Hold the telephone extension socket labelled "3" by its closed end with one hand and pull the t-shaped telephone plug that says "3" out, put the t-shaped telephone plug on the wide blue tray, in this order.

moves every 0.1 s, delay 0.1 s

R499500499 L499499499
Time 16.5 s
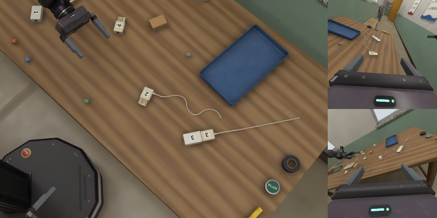C571 R439770280554530579570535438110e381686187 L447788406566530431436474427110e353701437

B500499502
R499499500 B501496507
B503491515
B505487523
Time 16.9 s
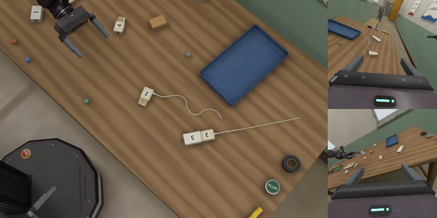C571 R441769281552530580572535440110e385686185 L444788407568530433439474425110e351701435

L500499498 B506483530
B507479537
B509475544
B510471550
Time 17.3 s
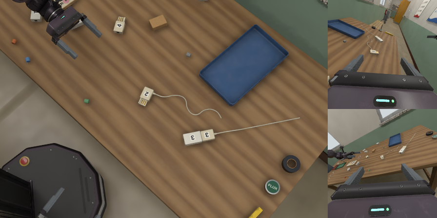C571 R449769281542530586579535449110e403686180 L437787407576530442448474418110e342701425

B511468556
B513465562
B515463566
B515461570
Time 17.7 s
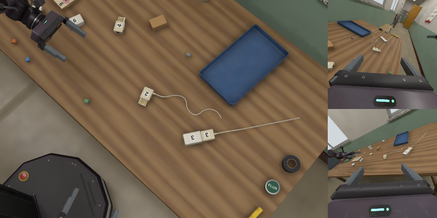C571 R462769284525530592587535466110e434686176 L426787405585530458465474410110e330701405

B516459574
R500500499 B517457577
B517455580
B518454582
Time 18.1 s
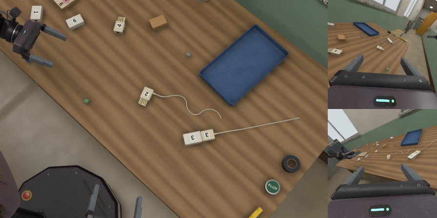C571 R474769290505530595592535484110e474686179 L414787400592530477484474405110e319701378

B518454582
B518454582
B518454582
B518455581
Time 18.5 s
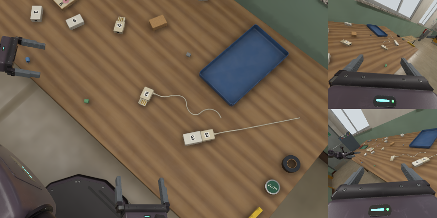C571 R488770300481530594593535508110e515686193 L402787392595530500509474404110e315701346

B518456579
B517457577
B516459574
B515461570
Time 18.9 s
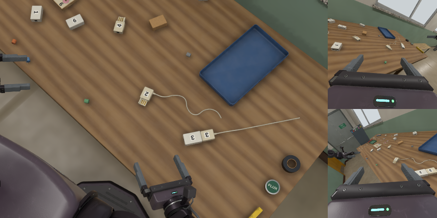C571 R498770312459530586589535530110e550686215 L392787382592530523531474409110e319701316

B514463565
B512466561
B511469555
B510472549
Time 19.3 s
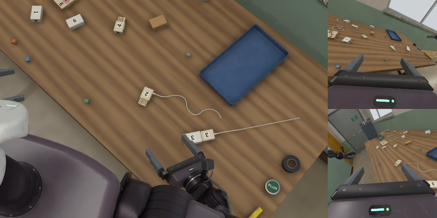C571 R503770324444530577582535546110e573686238 L387787372587530540548474416110e327701294

B509476543
B507480537
B505484529
B504487522
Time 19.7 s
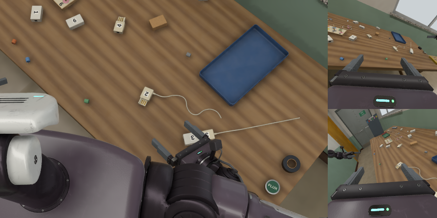C571 R506770331435530570576535555110e584686253 L384787366581530550557474422110e333701281

B503491514
B501496507
hold
hold
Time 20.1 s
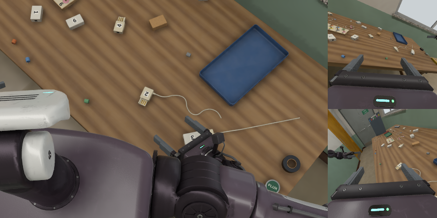C571 R506770333433530568574535557110e587686257 L384787364580530552559474424110e335701278

hold
hold
hold
R504502500500498499495 L509500498500501501495
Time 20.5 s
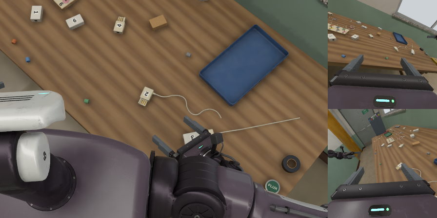C571 R506770333433530568574535557110e587686257 L384788364580530552559474424110e335701278

R507504501501496498490 L518501496500501501490
R511507503502493497500 L532503493501503502500
R514510504502490495487 L545506490501504504485
R516511505502488494500 L553506490501505505500
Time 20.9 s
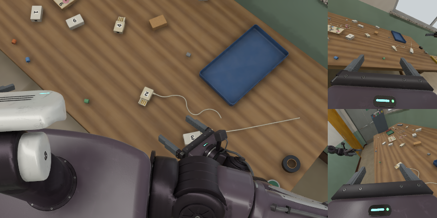C571 R510773334428532562570530565095e587685259 L397789361581533549557477421095e336702279

R518512506502487493495 L555506489501506505495
R518514506502486493500 L554506488501506506500
R517514505502486493495 L554507488501505506494
R517514504502486493500 L554507488500505505500e514522501
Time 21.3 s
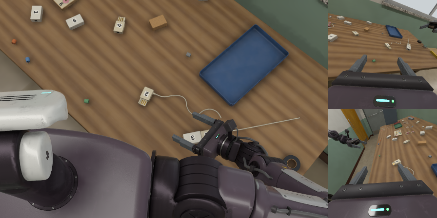C571 R519780337420539546556520581085e587686262 L424793356582539542551483416084e339708280

R517515504502486493495 L554507489500506505495e516524502
R517516505502486492500 L554507489501506505500e518525504
R517516505502486492495 L553507489501506505495
R516516505502486493500 L553508489501506505500
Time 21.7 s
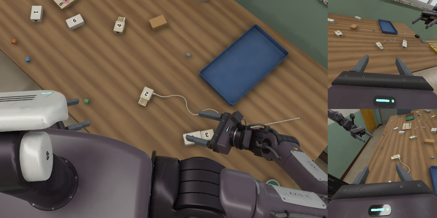C571 R526786339417546532541513590075e586692266 L445796352582544536545487412074e347719281

R515517504501486493495 L552509490501506505496
R514518504501486493500 L553509490501505505500
R513517504502487493500e495511529 L551509490501505505500
R510515503502488494500e498500532 L544509491500505505500
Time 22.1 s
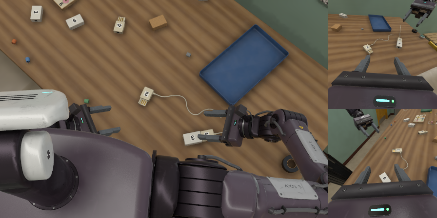C571 R532794342417553516523507597070e584699276 L469800348581550530539492408070e359730285

R509513502501490494500e500492533 L537508492500504504500
R508513503501491494500e499490533 L534508493500504503500e521512516
R509515502502490494500e496490535 L537509493501504503500e521510526
R510517502502489494500e493492537 L541511493501504504500e525510531
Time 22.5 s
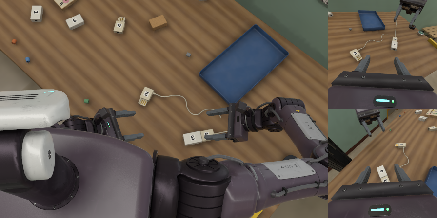C571 R536800343420560505508503600070e584695291 L485804345580554525533495406070e370736292

R511519502502488493500e489495538 L546512492501505505500e531509534
R511521502502487493500e485499537 L549513492501505505500e538507537
R510522501502487493500e483502534 L549515492500505505500e543504538
R507521501502488493500e482504530 L547515492500505505500e546500536
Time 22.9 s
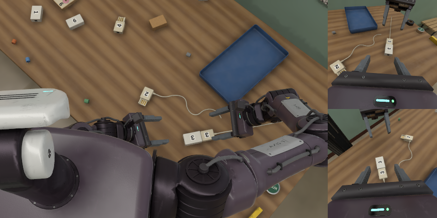C571 R542810345426567492489500599070e578694306 L507811341578560520526498403070e386739307

R505516500501490494500 L538512494501504504500e541498526
R503511500501493496500 L525508496501503502500
R501506499 L512504497
R499502498500499499500
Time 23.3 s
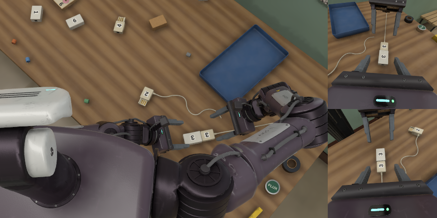C571 R544815345432571485479500598070e573696313 L520815340576563517521500402070e399739314

R498499498 L499499498500500501500
hold
hold
hold
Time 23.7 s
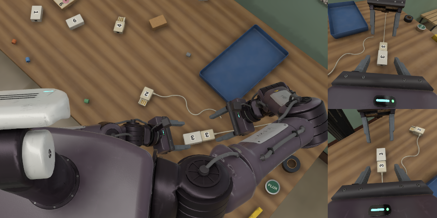C571 R544815345432572485478500598070e573696313 L520815339576563517522500402070e399739314

hold
hold
R498498497 L498498499
hold
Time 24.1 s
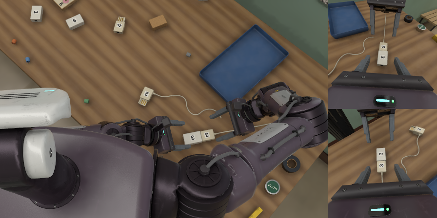C571 R543815345432572485478500598070e574696313 L520815339576563517521500402070e399739314

R498499498 L498499499
hold
hold
R496503498 L501504499
R494509497500501500500 L504510499e511499505
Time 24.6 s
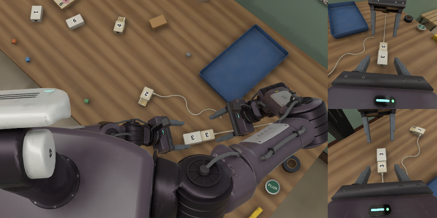C571 R543816344432572485478500598070e573697313 L520816339576563517522500402070e399739314

R490517496 L507517499500501499500e519498507
R488522495501501500500 L508522501e525498503
R489520496 L508521500
R492515496500500499485 L506515500501500500476
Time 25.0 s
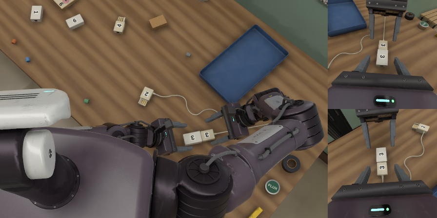C571 R539824343432572486479500598070e569704313 L523824340576563516521500402070e409739314

R495509498 L502510499
R497505499 L500505499
R497502499 L500502499
hold
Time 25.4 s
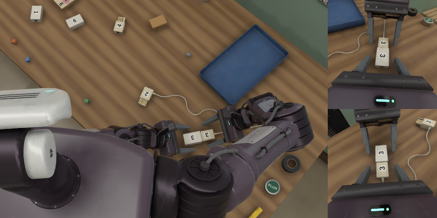C571 R537828343432572486479500598057e567707313 L525828340576563516521500402060e412739314

hold
R500499499501500500460 L499499499500500500460
R500499499501500500460 L499499499500500500460
R499499498500500500460 L499499499500500500490
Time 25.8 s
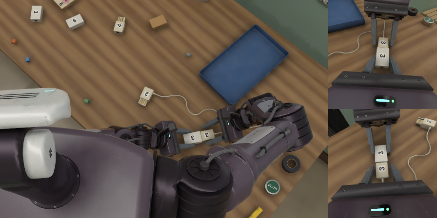C571 R537828343432572486479499598035e567707313 L525828340576563516521500402037e413739314

L499499499500500499490
L499499499500500499490
L499499499500500500500
hold
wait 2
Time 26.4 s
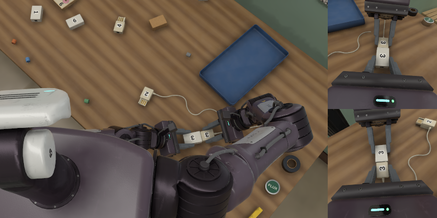C571 R537828343432572486479500598034e567707313 L525828340576563516521500402037e412739313

hold
R502499500
R506499501
R512499502
R518499503
R523499504
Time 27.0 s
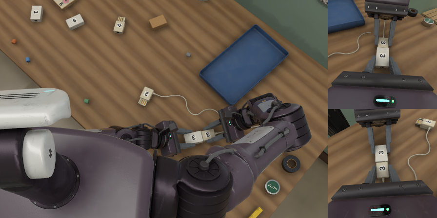C571 R539828343431571485479500598034e566708313 L526828340576563516521500402037e414738313

R527500506 L491501498
R528499506
R522495504
R520482504
